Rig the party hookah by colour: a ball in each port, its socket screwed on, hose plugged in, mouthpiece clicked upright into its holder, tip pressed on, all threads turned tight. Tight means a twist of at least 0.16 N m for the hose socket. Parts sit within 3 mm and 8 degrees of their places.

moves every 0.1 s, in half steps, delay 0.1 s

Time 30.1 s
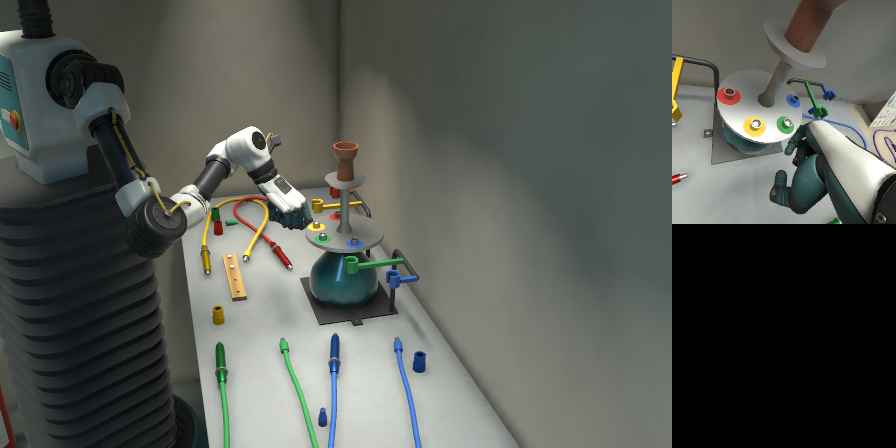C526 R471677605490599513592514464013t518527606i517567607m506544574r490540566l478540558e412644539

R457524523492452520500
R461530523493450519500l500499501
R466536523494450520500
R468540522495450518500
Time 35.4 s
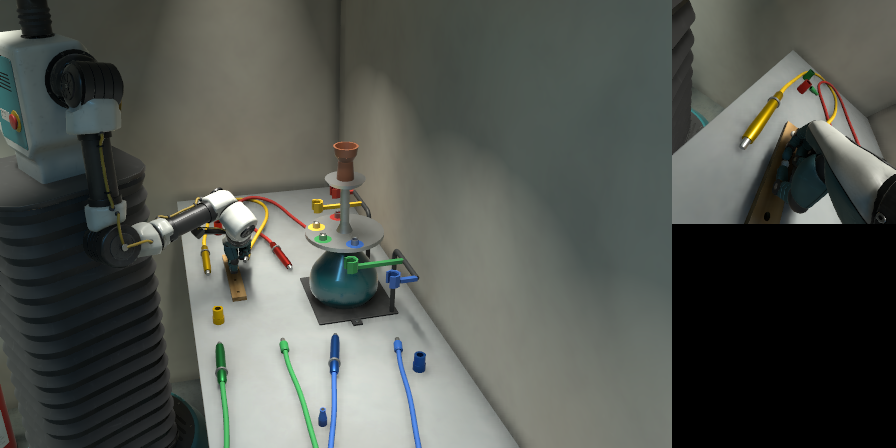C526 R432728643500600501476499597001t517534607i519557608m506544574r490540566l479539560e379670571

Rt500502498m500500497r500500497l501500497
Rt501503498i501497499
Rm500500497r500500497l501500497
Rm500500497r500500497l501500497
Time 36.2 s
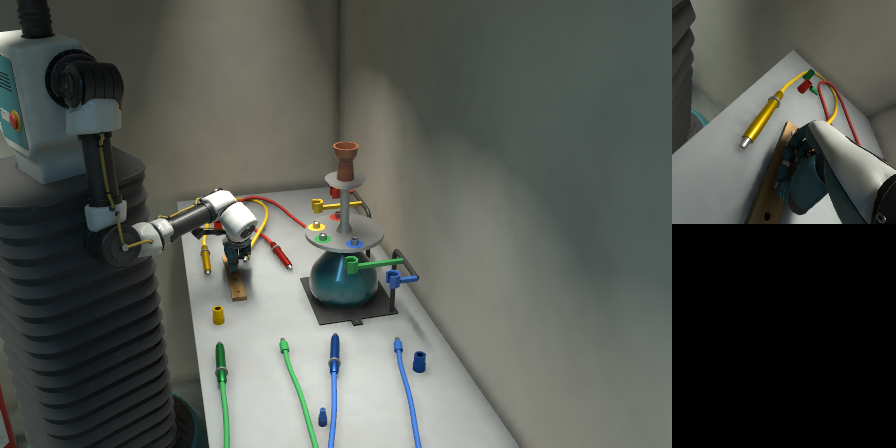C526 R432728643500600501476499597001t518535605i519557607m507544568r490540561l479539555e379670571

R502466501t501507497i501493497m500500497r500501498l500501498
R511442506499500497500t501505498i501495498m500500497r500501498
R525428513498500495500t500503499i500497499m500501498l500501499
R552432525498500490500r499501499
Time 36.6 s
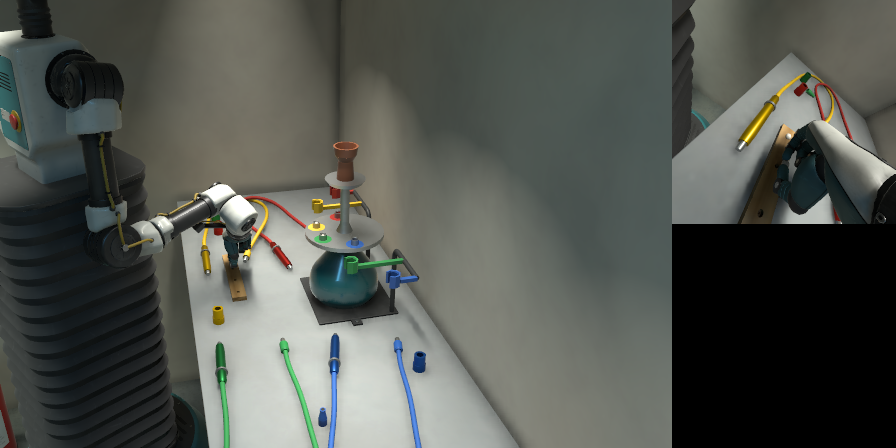C526 R433722643501600500476500597000t518535606i519556607m507544565r490540558l479540552e380669570

R576442535500502487500m500501501r499502500
R589446537502502483500m500500501
R589444537500502482500
R586440533500504482500
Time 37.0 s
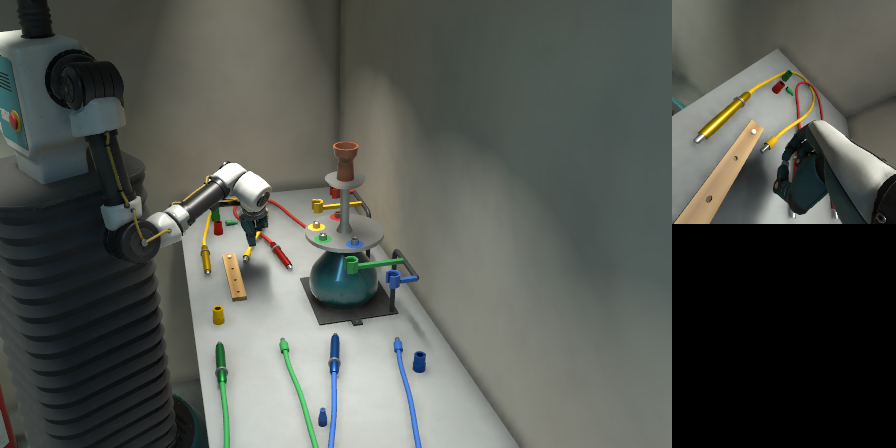C526 R447709648510600500477502597001t517535606i518557608m507545564r490542558l479541552e391669575

R583436531502504483500
R580432528502504483500
R578428527500506482500
R576424523500506482500
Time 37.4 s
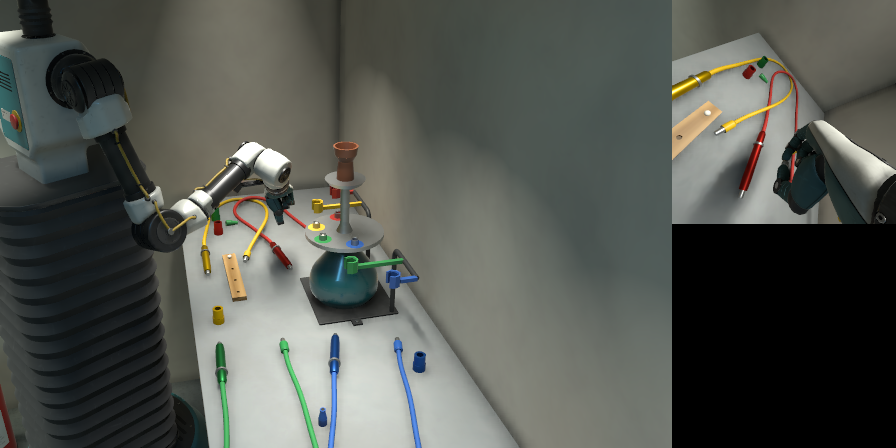C526 R466696655522598501479504598001t517535606i518557608m507544565r490542558l479541552e403667584

R575420521502506483500
R574424513501508485500
R576424505499508484500
R577424495498510483500
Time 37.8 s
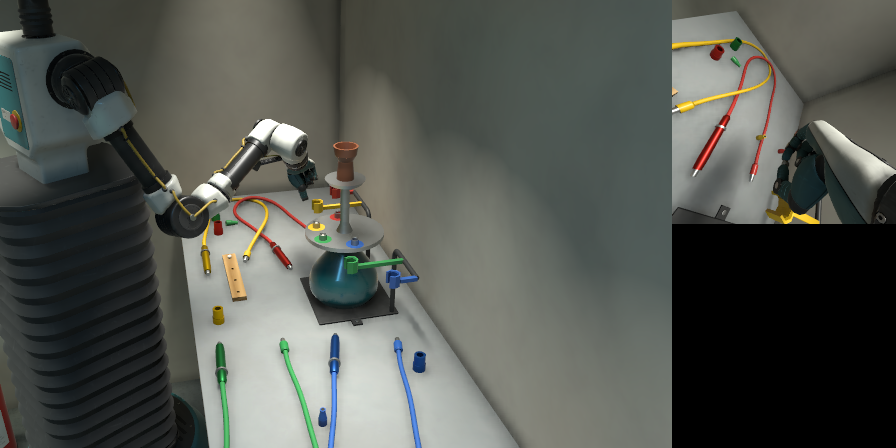C526 R483681659533594500485505599001t517535606i518557608m507544565r490542558l479541552e415662591

R577426486497510485500
R576430474496512487500
R577434463496512487500
R577440452496514487500i501496498l500500501
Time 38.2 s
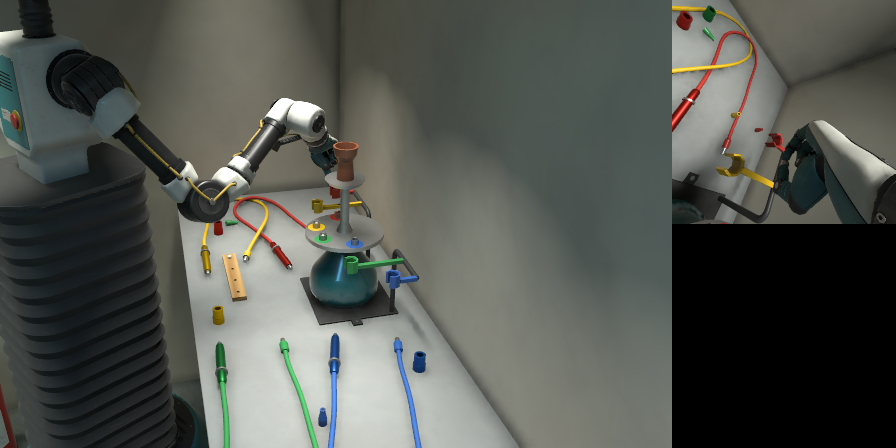C526 R500666656543590495493509599001t517535606i518557608m507544565r490542558l479541552e426654595

R574446444493514487500t501502499
R571448437492514489500m500500501
R567446436492516489500
R563444434494516490500
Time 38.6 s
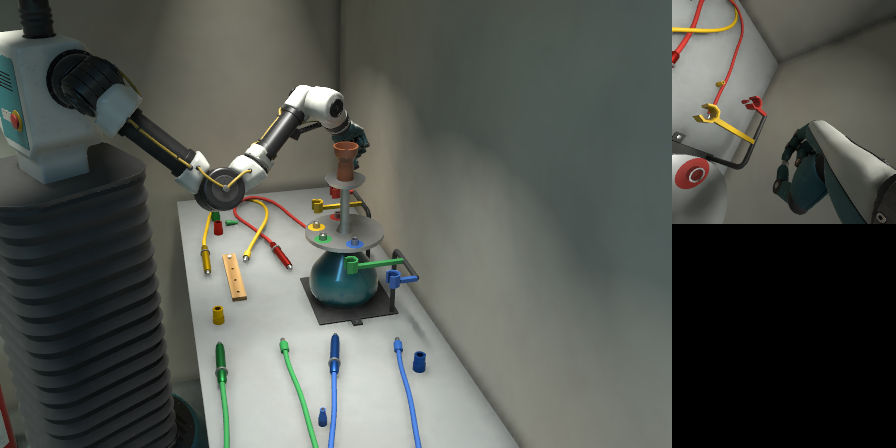C526 R517654644549586487504513599001t518535606i519556608m507544565r490542558l478541553e436645591

R559446429495516493500
R551460418493518496500
R541482411492522503500t500504499
R526512406491524513500t500503499
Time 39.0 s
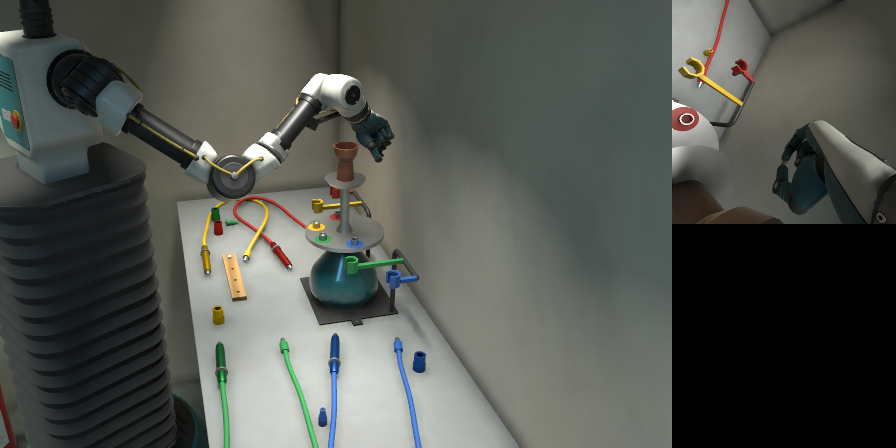C526 R531645629551583477517517597001t518534606i519556608m507544565r490542558l478541553e443637585

R508538410493524523500
R489558418501522532500
R478566425509520539500
R467564429516522542500
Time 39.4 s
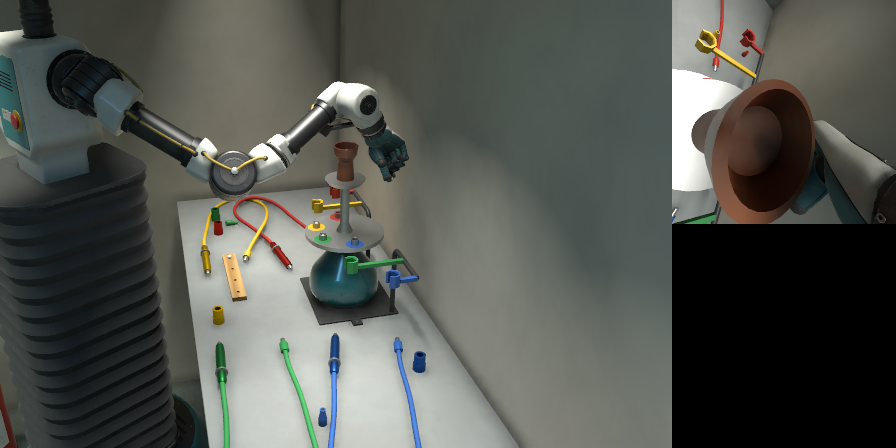C526 R533652609532589466530524592001t518534606i519556608m507544565r490542558l478541553e445632576

R462558433518522543500
R455552443523520543500
R451546459528514542500
R453540478533508540500
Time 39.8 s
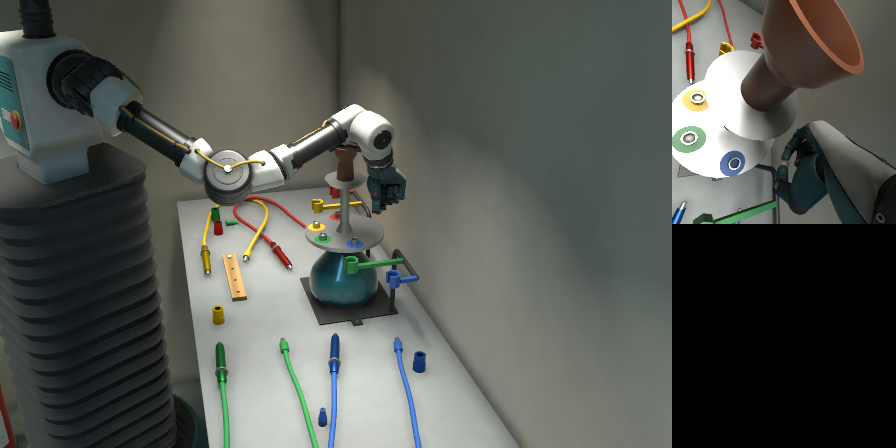C526 R525666596498597476536523591001t518534606i519556608m507544565r490542558l478541553e444628564

R454534494538504535500t500504498i501495497m500500499r500500499l500500499
R457522505541504530500t500503499i500496498m500500498
R464512504538504526500m500500499
R477502501526504516500t500504498m500500499
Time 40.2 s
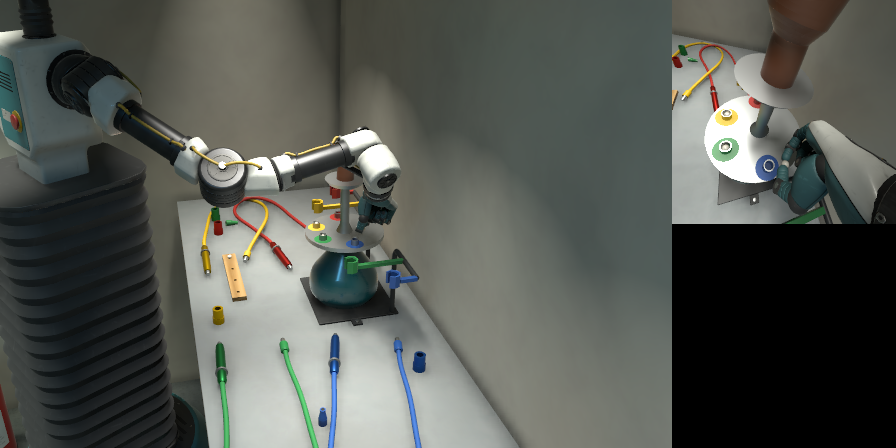C526 R515674594472596503536508593001t518534606i519556608m507545565r490542557l478541552e443625558

R487498503511502506500t500503499i501497498l501500500
Rm500500501
hold
Rl500500501
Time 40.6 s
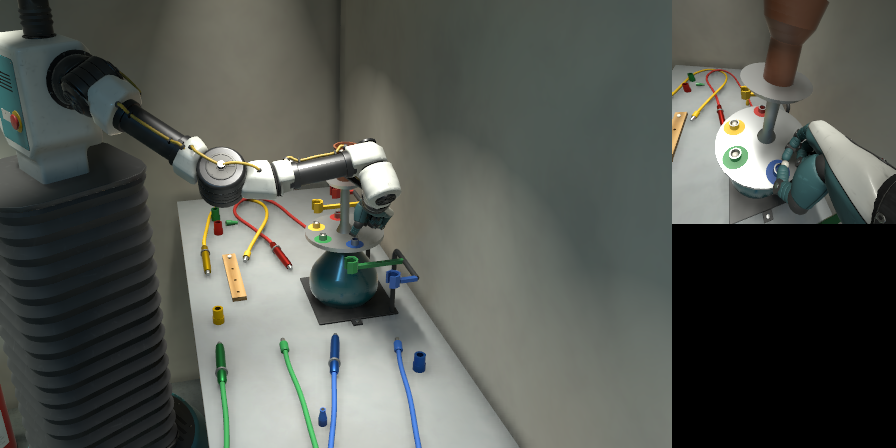C526 R512675594465593514537500593001t517534606i519556608m507544564r490542557l478541552e443624557

hold
R496494500
hold
R495494502
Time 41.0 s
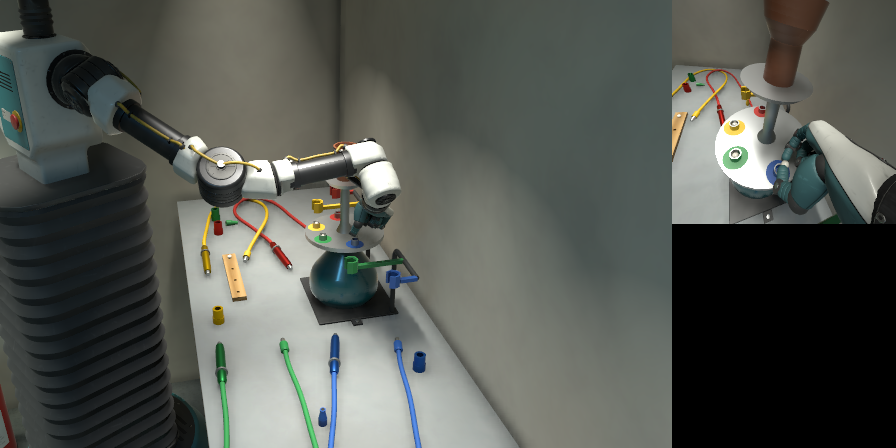C526 R512675595465593514537500593001t517534606i519556608m507544565r490542557l478541553e443624557

hold
hold
R496496500
R496504500
R495516502
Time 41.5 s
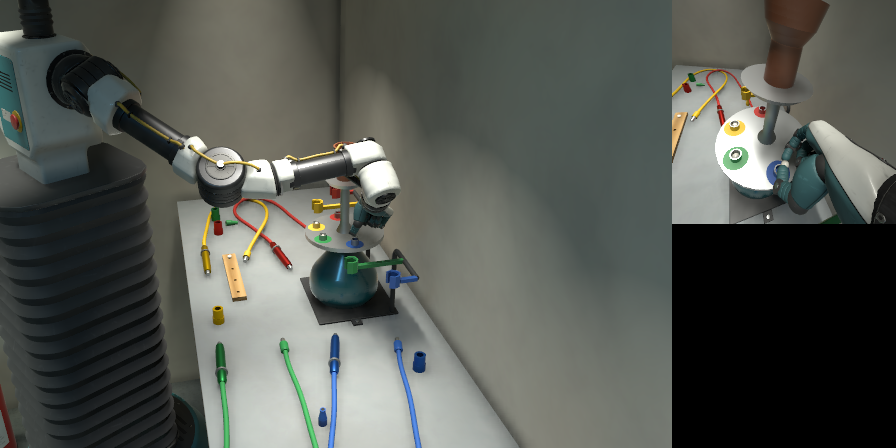C526 R512675595465593514537500593001t517534606i519556608m507544565r490542557l478541553e443624556

R494522503
R495520502
R495514502
R495504502
